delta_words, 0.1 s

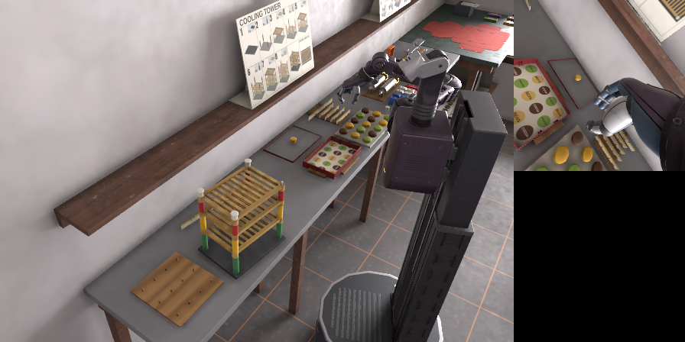R 380 890 1623, -1 100 -1, -97 -1 24, 30, tips 12 18 104, 20 61 105, 5 61 105, -8 33 56, -18 32 50. Base. Camera 1090, 0 61 79, 100 -1 0

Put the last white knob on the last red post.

R right 43 down 17 away 44 cw 10 close 1t501500500i500500500m500500500r500500500l500500499 B500500500
